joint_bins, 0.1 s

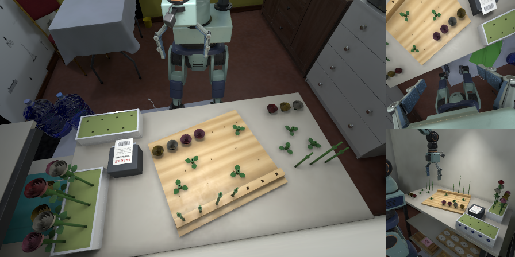R joints 6 -1 0 129 0 52 -6, 353 -36 1117, 0 0 -100, 0 -100 0, 138. Torso joints 451. Base. Camera 913 24 1524, -53 -5 -85, -2 100 -5

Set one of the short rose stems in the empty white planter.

128 128 128 128 128 128 128 255 128 131 130 131
